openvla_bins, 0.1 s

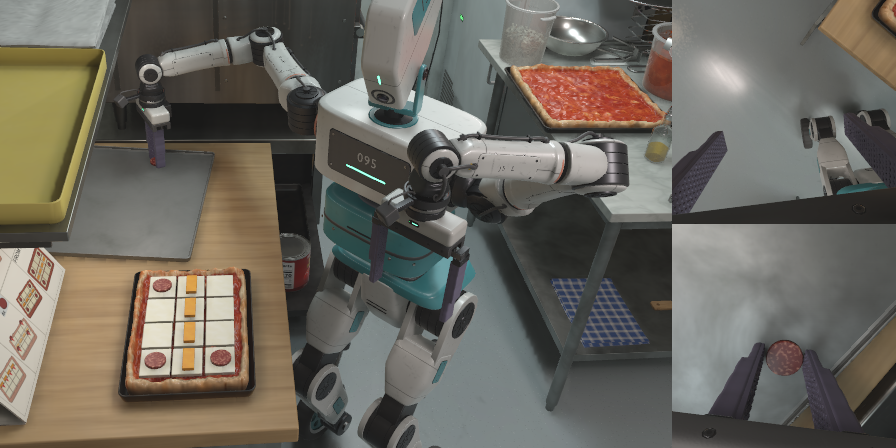R -481 -177 2046, -6 80 59, -51 -54 68, 42. L 121 111 1238, -7 81 59, -77 -41 48, 128. Base. Camera 1114, 7 -81 -59

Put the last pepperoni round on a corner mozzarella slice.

128 128 128 127 127 129 78 128 128 128 128 128 128 255 128 128 128
